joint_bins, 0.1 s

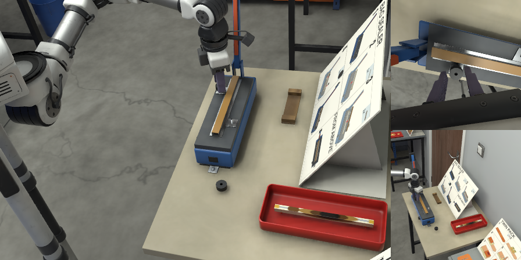R joints -44 108 86 108 71 88 -45, 693 -98 99, 0 1 -100, -34 -94 0, 35. Torso joints 567. Base. Camera 224 -1037 941, 27 67 -69, 86 -48 -14

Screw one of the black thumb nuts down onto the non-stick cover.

128 129 129 127 127 128 120 37 128 128 128 128
